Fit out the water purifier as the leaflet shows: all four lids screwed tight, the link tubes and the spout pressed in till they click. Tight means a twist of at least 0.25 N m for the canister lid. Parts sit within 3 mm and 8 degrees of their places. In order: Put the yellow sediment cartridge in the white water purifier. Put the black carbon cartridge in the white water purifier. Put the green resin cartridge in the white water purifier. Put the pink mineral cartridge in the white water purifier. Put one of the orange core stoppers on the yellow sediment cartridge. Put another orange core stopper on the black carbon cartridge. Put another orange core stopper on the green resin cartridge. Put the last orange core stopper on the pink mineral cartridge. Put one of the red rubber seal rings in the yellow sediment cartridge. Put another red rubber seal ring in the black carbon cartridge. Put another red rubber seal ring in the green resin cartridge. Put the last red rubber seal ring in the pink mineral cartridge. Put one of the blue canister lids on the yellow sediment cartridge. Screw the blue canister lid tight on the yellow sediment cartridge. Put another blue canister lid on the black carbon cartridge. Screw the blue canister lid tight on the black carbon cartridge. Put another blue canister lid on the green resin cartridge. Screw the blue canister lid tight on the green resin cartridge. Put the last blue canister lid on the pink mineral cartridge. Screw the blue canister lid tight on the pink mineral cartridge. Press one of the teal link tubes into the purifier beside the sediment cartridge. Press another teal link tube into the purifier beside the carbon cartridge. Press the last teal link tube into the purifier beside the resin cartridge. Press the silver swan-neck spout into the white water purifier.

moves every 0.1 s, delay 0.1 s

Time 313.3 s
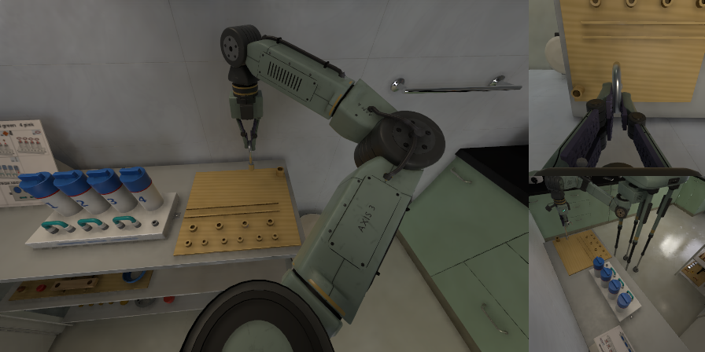C545 R480581366501600500400501492008e548546312 E495545

R455499473499500501500e482492510
R455500472e479491511
R455500473499500500500e477491511
R456500473e475491511
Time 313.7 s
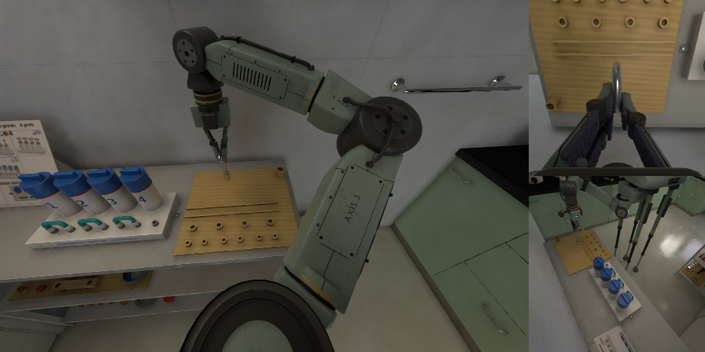C545 R462580355500600499400500491008e540542316 E495545

R456499473
R456499473e470504518
R454499473499500501500
R455500473
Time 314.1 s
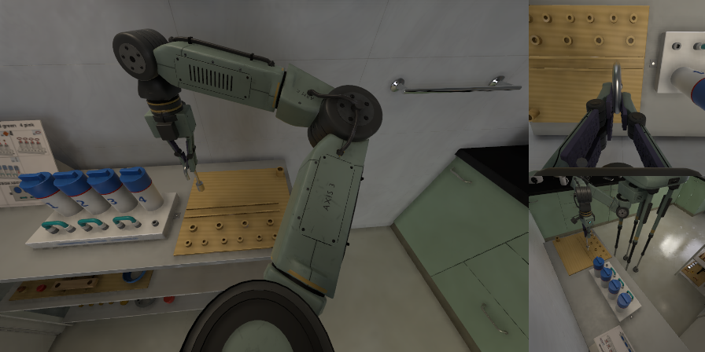C545 R440580342500600498400500491008e527540322 E495545

R456500473e463501513
R455500472e459505514
R456502474e459502510
R459505475e462498505
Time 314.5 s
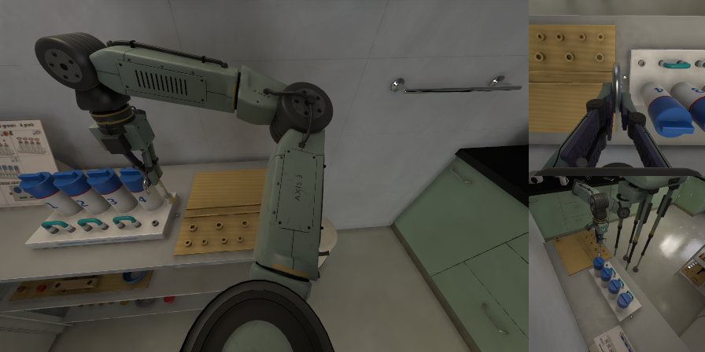C545 R420580330500600498400500491008e510541328 E495545

R467510479499499501500e470499503
R476513486
R487514493500500501500
R496512497
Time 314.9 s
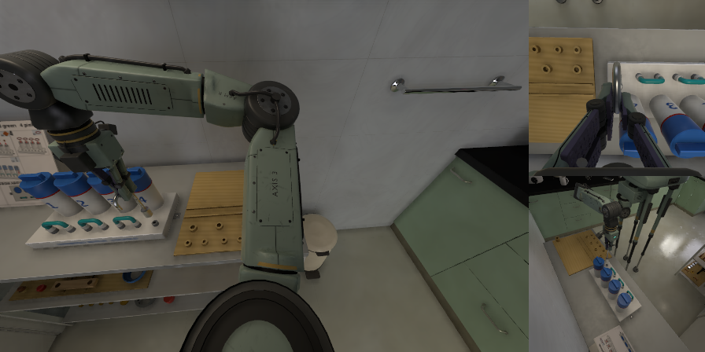C545 R407585322500600497400500491008e496541330 E495545

R500507499
R501503500
hold
R500500501
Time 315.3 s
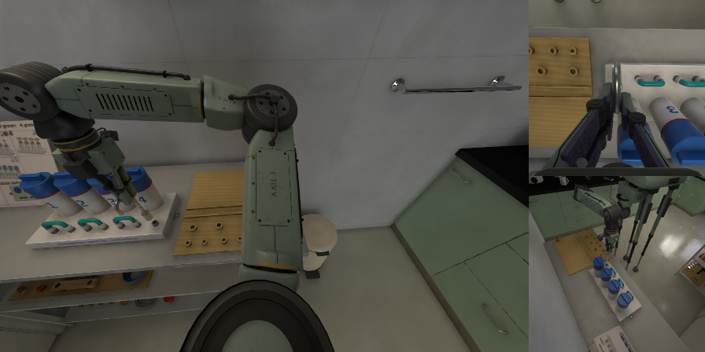C545 R407588321500600497400500491008e496543331 E495545

hold
R500500500
R500501500
R500504500500501499500
R500509501
